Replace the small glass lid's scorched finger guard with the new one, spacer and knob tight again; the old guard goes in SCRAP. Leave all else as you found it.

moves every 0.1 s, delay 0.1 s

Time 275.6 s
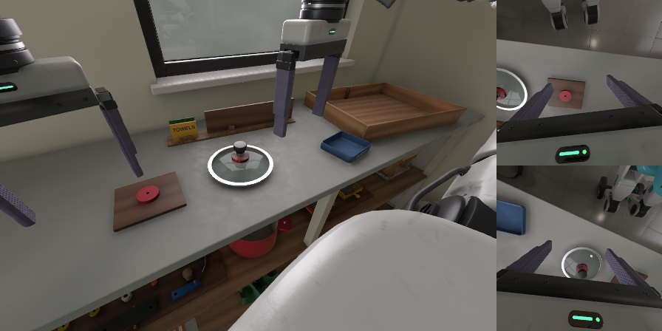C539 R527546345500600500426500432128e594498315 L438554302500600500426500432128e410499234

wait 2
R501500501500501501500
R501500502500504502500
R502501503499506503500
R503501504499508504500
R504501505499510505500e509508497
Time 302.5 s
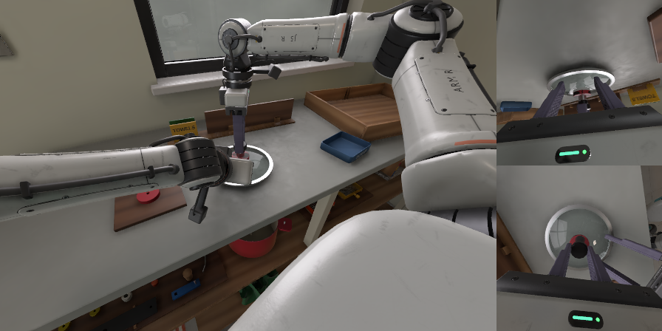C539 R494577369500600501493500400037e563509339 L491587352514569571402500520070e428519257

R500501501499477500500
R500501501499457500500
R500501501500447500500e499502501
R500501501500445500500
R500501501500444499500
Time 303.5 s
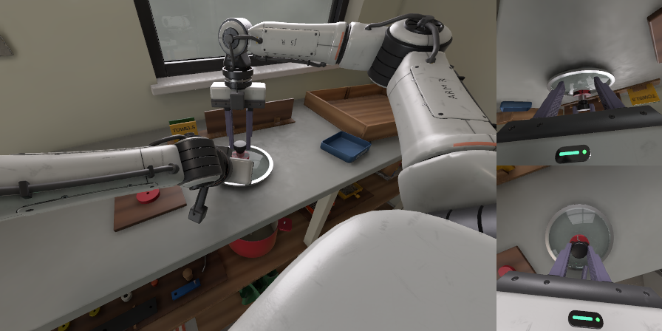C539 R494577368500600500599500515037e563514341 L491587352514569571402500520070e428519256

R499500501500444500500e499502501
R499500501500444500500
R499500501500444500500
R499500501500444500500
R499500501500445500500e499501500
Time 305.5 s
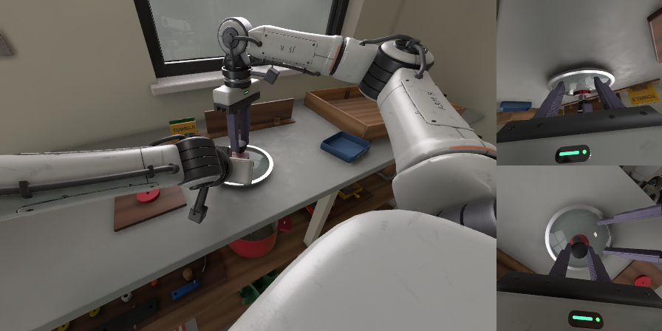C539 R494577369500600500449500414037e563521343 L491587352514569571402500520070e428519256

hold
hold
R500499501500500500515
hold
hold
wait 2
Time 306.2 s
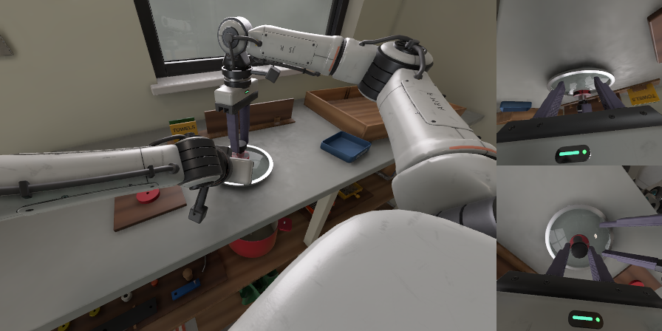C539 R494576369500600501451500413052e563521343 L491587352514569571402500520070e428519256

hold
R500502501499504500500
R500502501499523500500
R500501501500544500500
R500501501500554500500e500495499
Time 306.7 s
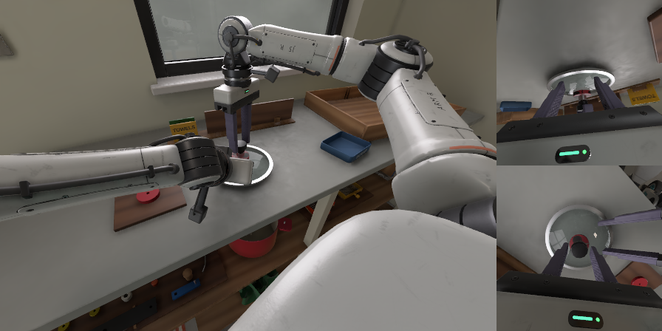C539 R494576369500600500432500427052e563521343 L491587352514569571402500520070e428519256

R500501501500555500500
R499501501500555500500
R500502501500556500500
R500501501500556500500e501495498
R500501501500555500500
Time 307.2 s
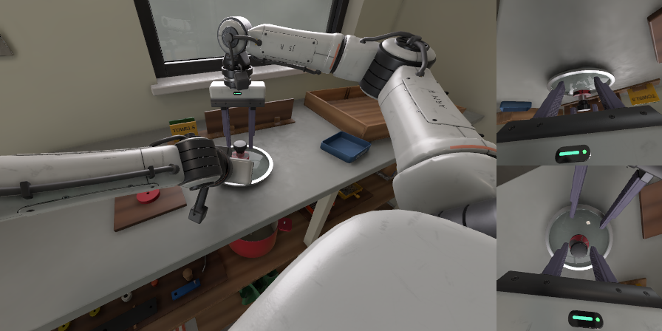C539 R494577369500600501402500521052e563519342 L491587352514569571402500520070e428519256

R500501501499555500500
R500502501499556500500
R500501501500556500500e502495498
R499501501500556500500
R499501501500555500500
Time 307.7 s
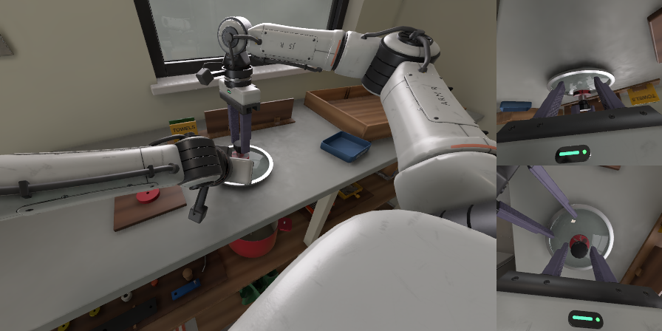C539 R494576369500600500469500595052e563517342 L491587352514569571402500520070e428518256

R500501501500555500500
R500501501500556500500e501495498
R500501501500556500500
R500501502500555500500
R500502501500555500500
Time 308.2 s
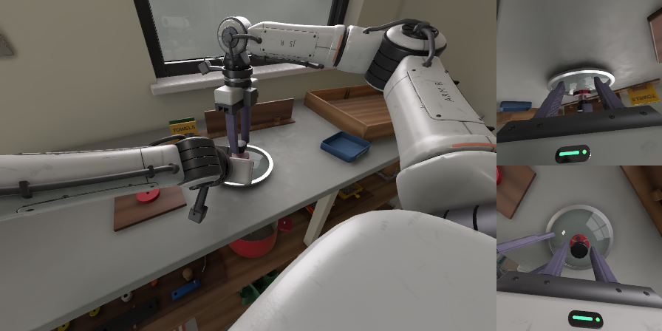C539 R493576369500600500567500575052e563515341 L490587352514569571402500520070e428519256

R500502501500556500500e500494498
R500501501500556500500
R500500501500555500500
R500501501500555500500
R499501501500556500500e499494498
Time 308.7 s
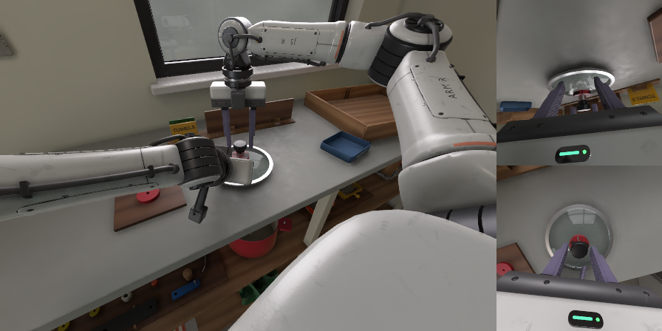C539 R494576369500600500598500480052e563513341 L491587352514569571402500520070e428519256

R500502501499556500500
R500501501500555500500
R500501501500555500500
R499501501500556500500e498492497
R500502501499552500500
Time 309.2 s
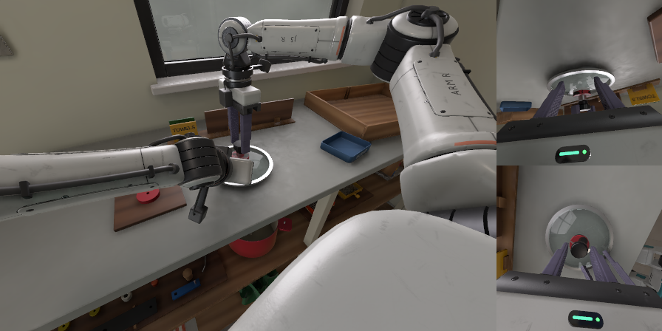C539 R494577369500600500532501405052e563510339 L491587352514569571402500520070e428519256

R500501501499532500500
hold
R500501501500502500500
hold
hold
